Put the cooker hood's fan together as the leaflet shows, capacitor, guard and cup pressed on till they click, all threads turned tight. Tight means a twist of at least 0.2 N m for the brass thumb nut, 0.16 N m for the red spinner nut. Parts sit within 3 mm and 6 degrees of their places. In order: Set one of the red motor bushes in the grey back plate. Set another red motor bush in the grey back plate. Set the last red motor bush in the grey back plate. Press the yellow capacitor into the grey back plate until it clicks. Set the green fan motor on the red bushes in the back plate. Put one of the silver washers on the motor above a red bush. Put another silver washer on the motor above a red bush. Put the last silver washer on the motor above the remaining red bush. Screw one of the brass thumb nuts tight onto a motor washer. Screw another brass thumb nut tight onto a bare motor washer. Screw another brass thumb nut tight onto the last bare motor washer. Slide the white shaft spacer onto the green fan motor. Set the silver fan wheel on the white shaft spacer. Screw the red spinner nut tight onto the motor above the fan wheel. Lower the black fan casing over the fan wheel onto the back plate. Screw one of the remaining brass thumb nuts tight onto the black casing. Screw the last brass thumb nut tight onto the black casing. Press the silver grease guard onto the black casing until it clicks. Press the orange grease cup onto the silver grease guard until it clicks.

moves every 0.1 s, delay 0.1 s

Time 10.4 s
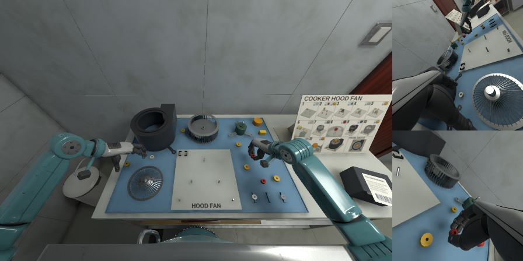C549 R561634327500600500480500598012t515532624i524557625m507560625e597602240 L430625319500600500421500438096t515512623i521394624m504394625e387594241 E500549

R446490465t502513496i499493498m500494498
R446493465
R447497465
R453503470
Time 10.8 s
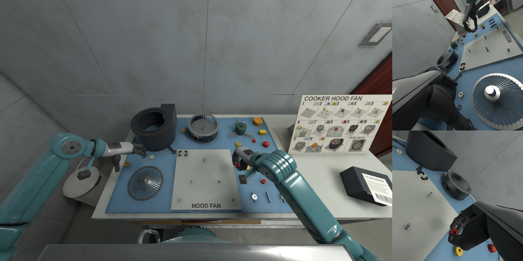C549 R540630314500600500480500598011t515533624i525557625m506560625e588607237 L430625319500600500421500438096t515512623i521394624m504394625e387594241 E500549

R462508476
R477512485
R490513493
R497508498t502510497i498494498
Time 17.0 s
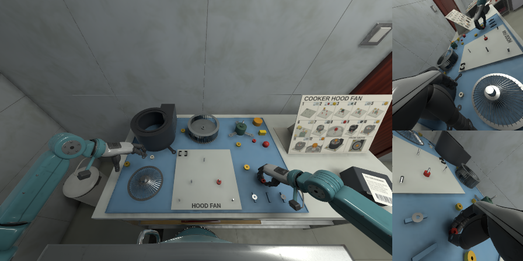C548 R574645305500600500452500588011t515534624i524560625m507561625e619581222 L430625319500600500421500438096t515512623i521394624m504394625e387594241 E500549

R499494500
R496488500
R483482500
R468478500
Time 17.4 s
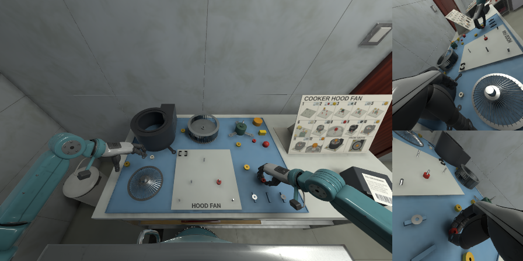C549 R573643305500600500452500588011t515534624i524560625m507561625e620581222 L430625319500600500421500438096t515512623i521394624m504394625e387594241 E500549

R454480500
R446484499
R442486499t501512496m499494498
R441488499t501513496i499494498
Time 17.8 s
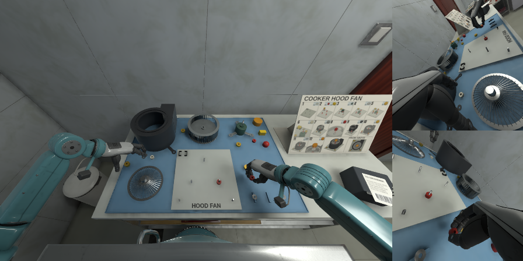C549 R552634305500600500452500588011t515534624i524560625m507561625e607595229 L430625319500600500421500438096t515512623i521394624m504394625e387594241 E500549

R441491499
R441493499
R441494499
R441496499
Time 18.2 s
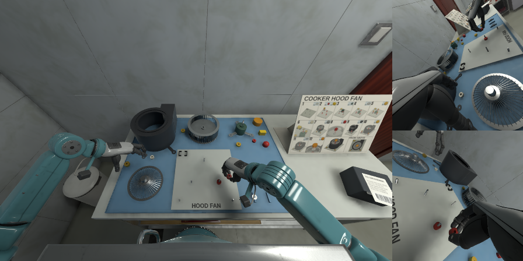C549 R526630304500600500452500588011t515535624i524560625m506561625e586608239 L430625319500600500421500438096t515512623i521394624m504394625e387594241 E500549

R441499499
R443501499e454509518
R451505498500500500500e467503519
R462509499e476501512
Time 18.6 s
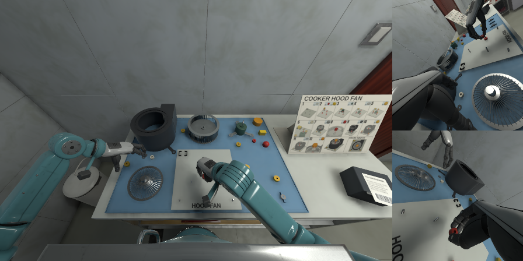C548 R504630304500600500452500588011t515535624i524560625m506561625e570612245 L430625319500600500421500438096t515512623i521394624m504394625e387594241 E500549

R478511500e487500503
R491511499
R498507499
hold
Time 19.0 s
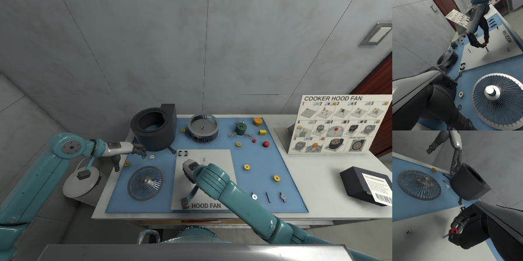C548 R493634304500600500452500588011t515535624i524560625m506561625e563612248 L430625319500600500421500438096t515512623i521394624m504394625e387594241 E500549

hold
hold
R501501500
R501502500
R501503499
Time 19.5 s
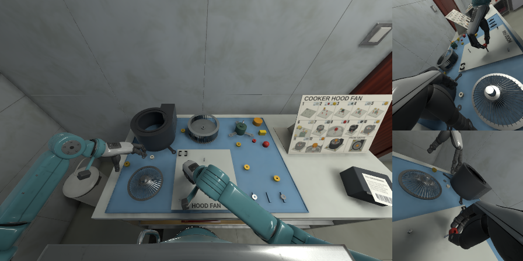C549 R493635304500600500452500588011t515535624i524560625m506561625e564612247 L430625319500600500421500438096t515512623i521394624m504394625e387594241 E500549

R501505499
R500506500
R500506500
R500505500
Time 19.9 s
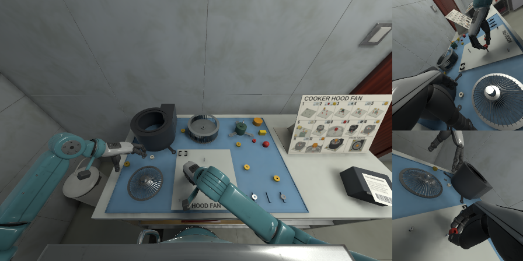C548 R493637304500600500452500588011t515535624i524560625m506561625e564612247 L430625319500600500421500438096t515512623i521394624m504394625e387594241 E500549

R500506500
R500506500
R500506500
R500506500
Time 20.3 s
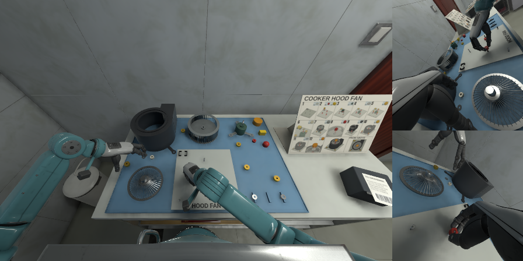C549 R493639304500600500452500588011t515535624i524560625m506561625e565612246 L430625319500600500421500438096t515512623i521394624m504394625e387594241 E500549

R500506500
R500506500
R500506500
R500506500
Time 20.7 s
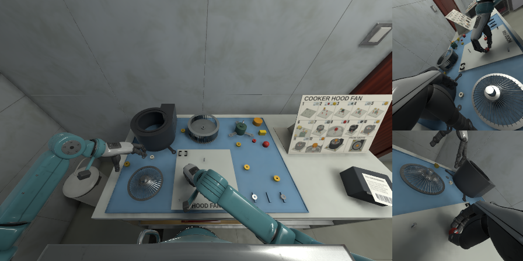C549 R493642304500600500452500588011t515535624i524560625m506561625e565612245 L430625319500600500421500438096t515512623i521394624m504394625e387594241 E500549

R500504500
hold
hold
Rt501506498i499497499m500497499
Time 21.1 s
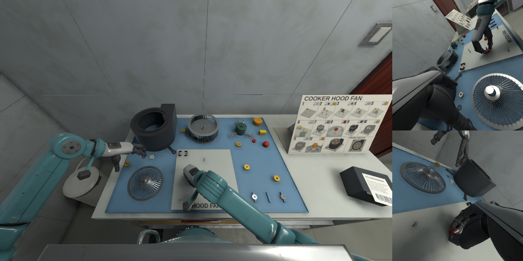C549 R493643304500600500452500588011t515535624i524560625m506561625e565612245 L430625319500600500421500438096t515512623i521394624m504394625e387594241 E500549

R500499500t501500500i500499500m500499500
Rt500499500i500501500m500501500
R500498500t500499500i500502500m500502500
R500497500t500499500i500503500m500503500
R500495501t500501500i500499500m500500499
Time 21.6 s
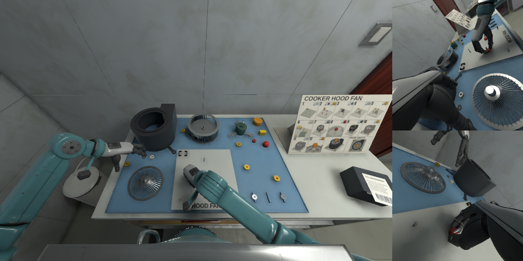C549 R493643303500600500452500588015t515533625i524562625m506563626e565612245 L430625319500600500421500438096t515512623i521394624m504394625e387594241 E500549

R501490501500501500500t500495500i500504500m500505500
R505486503500503500500t500492500i500506500m500506500
R519484512500510500500e508497510
R534484523500518500500i499503500e516495515
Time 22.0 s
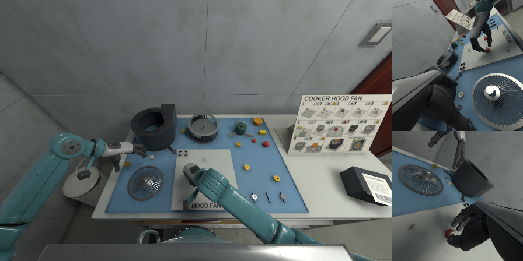C548 R495638305500600500455500590025t515527625i525567625m506568625e566612247 L430625319500600500421500438096t515512623i521394624m504394625e387594241 E500549

R545488531500523500500e515496511
R550492534500526500500e510497505
R552494535500528500500i500501500e506498505
R553496536500528499500e504497507
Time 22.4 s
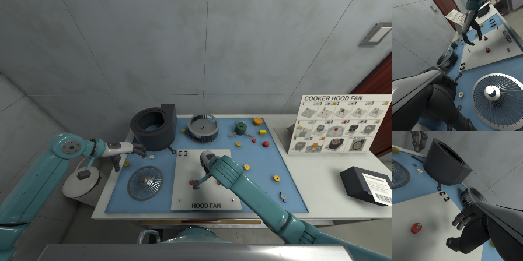C549 R515633318499600500489500599029t515525625i524569625m506569625e571610250 L430625319500600500421500438096t515512623i521394624m504394625e387594241 E500549

R553498536500528499500e502497510
R552499535500528500500e501496512
R552501535500528500500e500495515
R552502536500528499500e499494518
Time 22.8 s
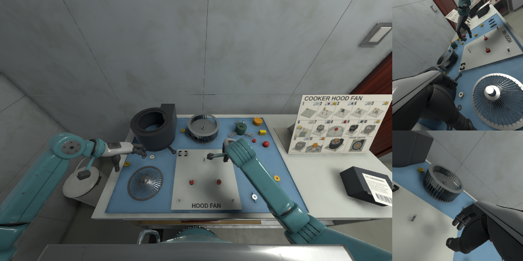C549 R538632333499600500531501595030t515525625i524570625m506570625e572609256 L430625319500600500421500438096t515512623i521394624m504394625e387594241 E500549

R552503536501528499500e498492521
R552504535501528499500e497490524
R552505535500528499500e497488528
R550508534500527500500e505482532
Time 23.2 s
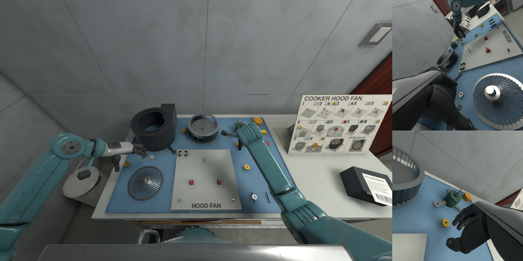C549 R558634346500600500563500577030t515525625i524570625m506570625e571606263 L430625319500600500421500438096t515512623i521394624m504394625e387594241 E500549

R544510531501523499500e506481530
R537511525501519499500e501483525
R523511515500513499500
R511510508501506500500
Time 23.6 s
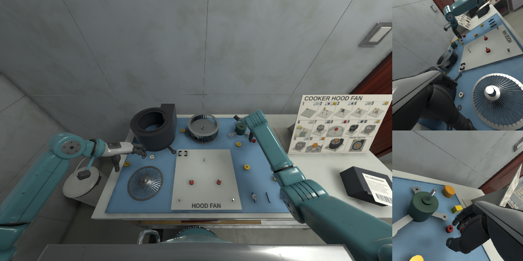C549 R579638360500600500588501548030t515525625i524570625m506570625e572597277 L430625319500600500421500438096t515512623i521394624m504394625e387594241 E500549

R504506503501502500500
R501502501
hold
hold
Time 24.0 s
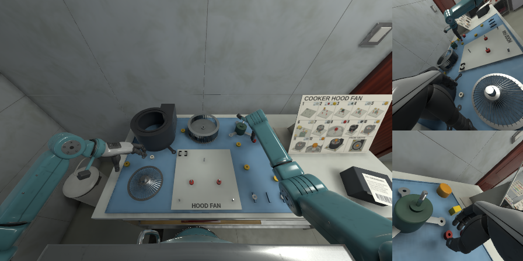C549 R580640361500600500589500545030t515525625i524570625m506570625e572597278 L430625319500600500421500438096t515512623i521394624m504394625e387594241 E500549

R499504500
R499507500t500504500i500497500m500497500
R500509501t500506500i500495500m500495500
R500509501i500495500m500495500
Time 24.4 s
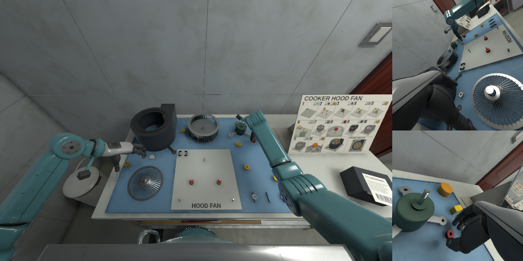C549 R580642361500600500589500545028t515525625i524569625m506569625e571597277 L430625319500600500421500438096t515512623i521394624m504394625e387594241 E500549

R500507500t500505500i500495500m500495500
R500505500t500504500i500495500m500495500
R500503500t500505500i500495500m500495500
R500502500t500505500i500495500m500495500
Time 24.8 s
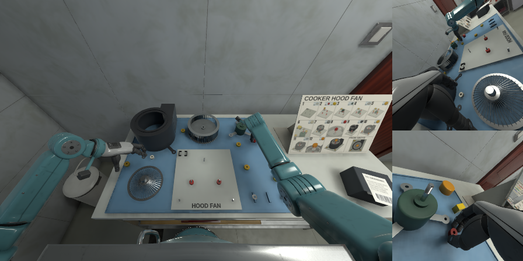C549 R580645362500600500589500545015t515532625i524562625m506562625e571597277 L430625319500600500421500438096t515512623i521394624m504394625e387594241 E500549

Rt500503499i500499499m500499499
Rt500508497i499497499m500497498
Rt501513495i499495498m500495497
Rt501513495i499494498
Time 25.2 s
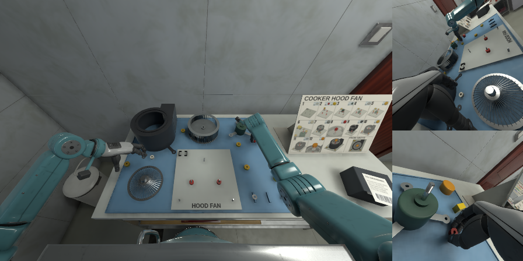C549 R580645362500600500589500545012t515534624i524560625m506560625e571597277 L430625319500600500421500438096t515512623i521394624m504394625e387594241 E500549

R500499500t501513496i499493498m500494498
R500494500
R497488499500499500500
R486482493500493500500
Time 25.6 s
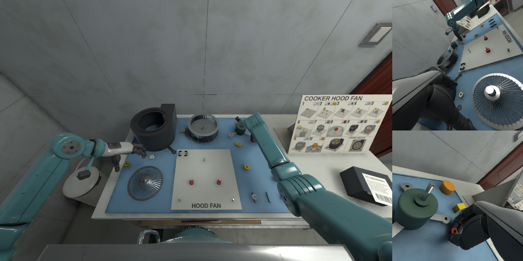C549 R580644361500600500589500545010t515535624i524560625m506560625e571597277 L430625319500600500421500438096t515512623i521394624m504394625e387594241 E500549

R472478487500486500500
R460479482500481499500
R452484479499477500500
R448488477499475500500e501510484
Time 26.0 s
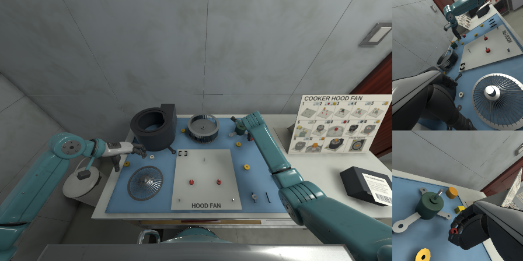C548 R569636357500600501580499560010t515535624i524560625m506560625e571601272 L430625319500600500421500438096t515512623i521394624m504394625e387594241 E500549

R447489477500475500500e501508486
R447491476500474500500
R446493476499474501500
R446495477499475501500
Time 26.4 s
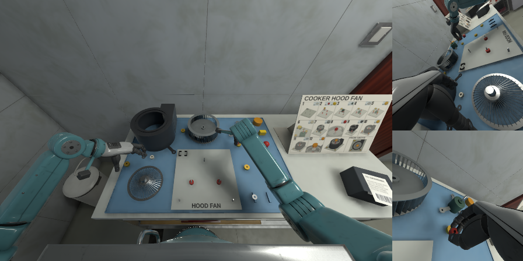C549 R547631347501600501552499586010t515535624i524560625m506560625e571605266 L430625319500600500421500438096t515512623i521394624m504394625e387594241 E500549

R447496477500475500500e499500499
R448499477500474500500e504497504
R451502478499475501500e499498503
R457506481499479501500e494501500
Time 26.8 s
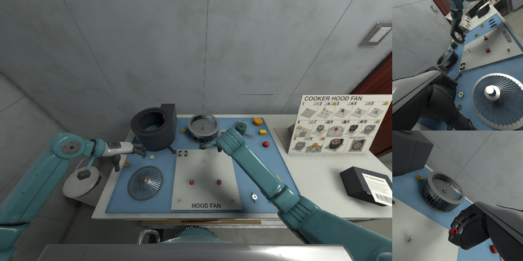C548 R521630336501600501511499599010t515535624i524560625m506560625e569605265 L430625319500600500421500438096t515512623i521394624m504394625e387594241 E500549

R466509485500484501500e493502499
R480511491500491500500
R492511496500496500500
R498507499
